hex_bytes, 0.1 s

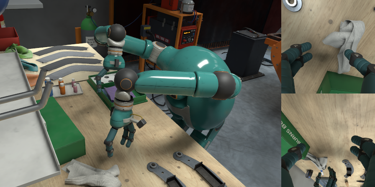R -84 496 856, -4 94 -34, 94 15 32, 89, tips 0 -54 145, 12 53 146, -12 53 147. L -32 552 579, -6 99 -16, -55 -17 -82, 64, tips 0 41 146, 12 -40 147, -12 -40 147. Base. Camera 654, 4 51 86, 100 -7 0

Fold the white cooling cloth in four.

80080080080080080049C8008008008008008008008008007EE8188738567F37E79298007CC8008007C8800800800800800800800
